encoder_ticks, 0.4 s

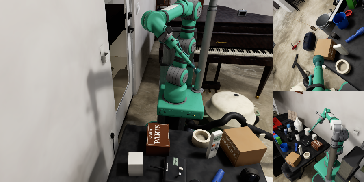R joints 28 -21 5 110 6 120 77, 382 80 1176, 20 72 -66, 64 -61 -47, 40. Torso joints 426. Camera 1201 -44 1596, -82 -16 -55, -18 98 -2
2371,1813,2099,3298,2120,3412,2921,40,426

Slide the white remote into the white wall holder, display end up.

2417,1779,2205,3465,2368,3273,2762,40,426
